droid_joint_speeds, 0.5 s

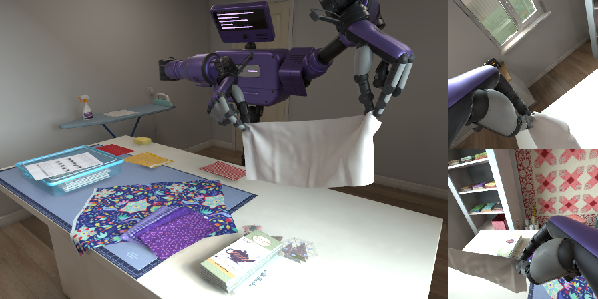R joints 97 -12 -87 73 48 -57 118, 766 460 305, 6 70 -71, 100 -7 2, 0, tips 27 82 214, 28 106 217, 12 79 110, -17 75 98, -39 73 89. L joints -36 130 34 64 86 -89 84, 778 907 420, 0 -1 -100, -7 -100 1, 0, tips 26 -68 218, 30 -91 220, 11 -79 110, -18 -75 98, -39 -73 89. Torso joints 507. Camera 1711 1101 591, -74 -59 -32, -62 79 -2

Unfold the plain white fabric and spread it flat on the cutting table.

[0.05, -0.09, 0.05, -0.32, 0.36, 0.01, -0.53, 1.00, 0.000, 0.000, 0.000, 0.000, 0.000, 0.000, 0.000, 0.000, 0.000, 0.000, 0.000, 0.000, 0.000, 0.000, 0.000, -0.21, -0.06, -0.04, 0.06, -0.04, 0.19, 0.20, 1.00, 0.000, 0.000, 0.000, 0.000, 0.000, 0.000, 0.000, 0.000, 0.000, 0.000, 0.000, 0.000, 0.000, 0.000, 0.000, 0.000]
